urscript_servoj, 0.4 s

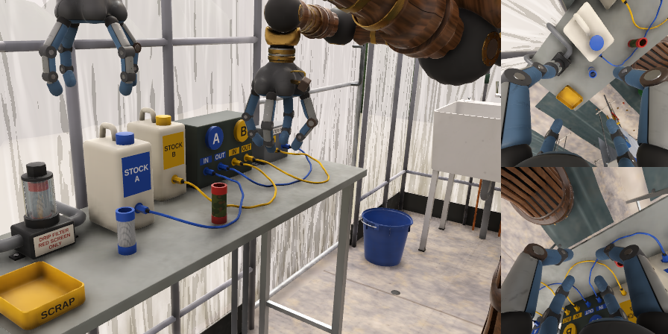R joints 0 93 -85 106 93 -93 91, 459 215 201, 1 1 -100, 96 26 1, 65, tips 0 -42 178, 42 0 179, 0 43 179, -42 0 179. L joints 73 110 -86 88 110 -95 107, 651 556 348, 0 0 -100, 1 -100 0, 146, tips 0 83 178, 83 0 179, 0 -83 179, -83 0 179. Torso joints 302. Base. Camera -139 1116 462, 57 -77 -29, -80 -60 2
servoj([-0.0052, 1.6259, -1.4917, 1.8428, 1.6313, -1.6265, 1.5835]) # right
rq_move(170) # right
set_thumb([0.000, -0.042, 0.178]) # right
set_index([0.042, 0.000, 0.179]) # right
set_middle([0.000, 0.043, 0.179]) # right
set_ring([-0.042, 0.000, 0.179]) # right
servoj([1.2777, 1.9206, -1.4954, 1.5340, 1.9174, -1.6507, 1.8617]) # left
rq_move(65) # left
set_thumb([0.000, 0.083, 0.178]) # left
set_index([0.083, 0.000, 0.179]) # left
set_middle([0.000, -0.083, 0.179]) # left
set_ring([-0.083, 0.000, 0.179]) # left
set_torso([0.302])
set_base([0.000, 0.000, 0.0000])

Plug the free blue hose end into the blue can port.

servoj([0.0237, 1.6283, -1.4700, 1.9289, 1.6577, -1.6438, 1.6430]) # right
set_ring([-0.043, 0.000, 0.179]) # right
servoj([1.2770, 1.9211, -1.4951, 1.5318, 1.9175, -1.6517, 1.8604]) # left
rq_move(64) # left
set_base([0.000, 0.000, 0.0001])
